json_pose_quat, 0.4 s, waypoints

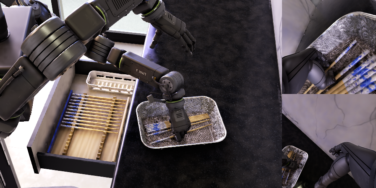R 509 -34 659, -1 0 -100, 98 -17 -1, 81, tips 13 -10 103, 18 89 104, 3 90 105, -11 90 102, -24 88 86. L 562 33 197, 3 6 -100, -26 96 5, 3, tips 15 -28 89, 15 -50 90, 5 -37 55, -8 -33 49, -18 -33 45. Base. Camera 371 -892 1362, 5 70 -71, 100 -6 1
{"right": {"position": [0.509, -0.034, 0.659], "rotation": [0.002, -0.766, -0.642, 0.002], "gripper": 0.081, "thumb": [0.013, -0.010, 0.103], "index": [0.018, 0.089, 0.104], "middle": [0.003, 0.090, 0.105], "ring": [-0.011, 0.090, 0.102], "little": [-0.024, 0.088, 0.086]}, "left": {"position": [0.562, 0.033, 0.197], "rotation": [0.018, -0.130, 0.991, 0.027], "gripper": 0.003, "thumb": [0.015, -0.028, 0.089], "index": [0.015, -0.050, 0.090], "middle": [0.005, -0.037, 0.055], "ring": [-0.008, -0.033, 0.049], "little": [-0.018, -0.033, 0.045]}, "base": [0.000, 0.000, 0.000]}

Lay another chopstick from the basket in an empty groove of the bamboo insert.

{"right": {"position": [0.509, -0.035, 0.659]}, "left": {"rotation": [0.017, -0.130, 0.991, 0.027], "gripper": 0.005, "thumb": [0.015, -0.027, 0.091], "index": [0.015, -0.052, 0.092], "middle": [0.005, -0.037, 0.061], "ring": [-0.008, -0.033, 0.054], "little": [-0.018, -0.033, 0.049]}}
